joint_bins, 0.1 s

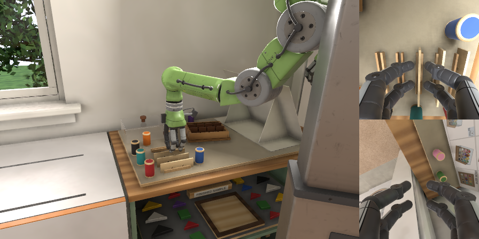R joints -9 37 37 23 159 99 54, 709 -53 250, 22 20 -96, -27 95 14, 24, tips 18 -20 147, 18 20 147, -18 20 147, -18 -20 147. L joints 63 -28 50 69 144 111 119, 230 485 63, 0 0 -100, -80 -60 0, 14, tips 19 15 147, 18 -16 146, -18 -15 147, -18 15 147. Torso joints 832. Base. Camera -588 233 494, 90 26 -35, 28 -96 1

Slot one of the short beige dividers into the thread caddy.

128 128 128 128 128 128 128 47 128 128 128 128 128 128 128 128 128 128 128 128 128 129 126 127 129 125 129 11 128 127 128 128 129 128 128 129 128 128 127 128 128 128 128 128
